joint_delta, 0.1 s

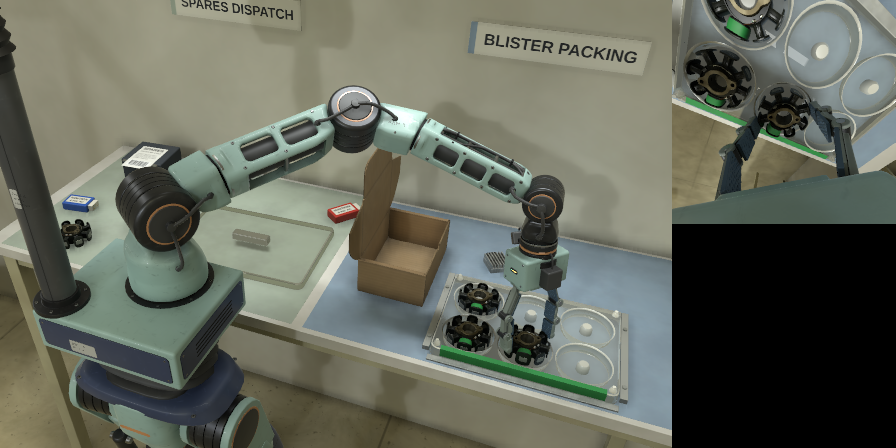R joints 36 75 -61 64 55 66 46, 283 -597 53, -11 -9 -99, 71 -71 -1, 86. Torso joints 420. Base. Camera -660 -565 897, 77 29 -56, 36 -93 1

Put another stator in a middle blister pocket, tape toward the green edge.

R497512494503515496495490 B500500500
